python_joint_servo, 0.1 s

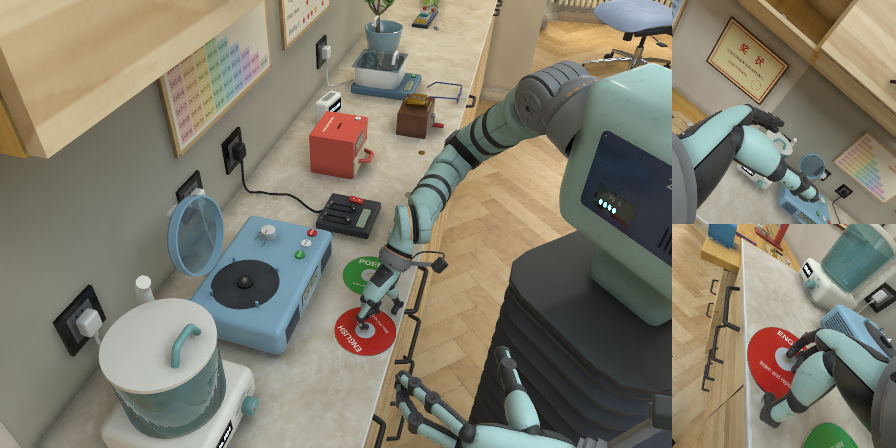R joints -7 45 -22 125 42 -68 56, 338 -238 9, -2 16 -99, 99 11 0, 37, tips 13 5 95, 13 73 96, 5 37 63. L joints 39 55 -19 108 120 -40 63, 490 118 403, -16 -98 -6, -99 16 0, 81, tips 13 10 103, 18 -89 104, 3 -89 105. Torso joints 338. Camera 711 322 812, -34 -69 -64, -89 45 -1
right.servo_j([-0.117, 0.794, -0.388, 2.180, 0.737, -1.182, 0.971])
right.gripper.move(0.037)
right.move_thumb(0.013, 0.005, 0.095)
right.move_index(0.013, 0.073, 0.096)
right.move_middle(0.005, 0.037, 0.063)
left.servo_j([0.678, 0.961, -0.334, 1.886, 2.093, -0.704, 1.099])
left.gripper.move(0.081)
left.move_thumb(0.013, 0.010, 0.103)
left.move_index(0.018, -0.089, 0.104)
left.move_middle(0.003, -0.089, 0.105)
torso.move(0.338)

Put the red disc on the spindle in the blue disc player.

right.servo_j([-0.122, 0.783, -0.399, 2.153, 0.713, -1.151, 0.953])
left.servo_j([0.679, 0.960, -0.335, 1.884, 2.093, -0.704, 1.099])
